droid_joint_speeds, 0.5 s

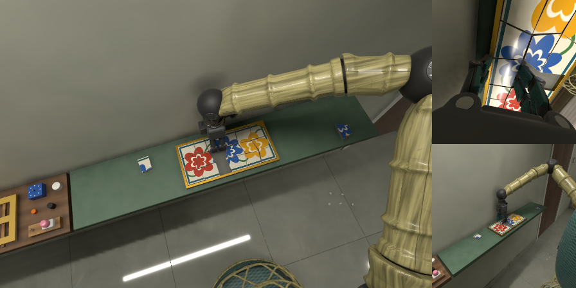R joints 125 31 53 109 115 66 -18, 690 -82 32, 0 0 -100, -99 16 0, 56. Torso joints 505. Base. Camera 320 42 856, 39 -13 -91, -39 -92 -4

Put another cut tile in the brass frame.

[-0.02, -0.07, 0.13, -0.07, 0.04, 0.09, -0.37, 0.56, 0.000, 0.000, 0.000, 0.000]
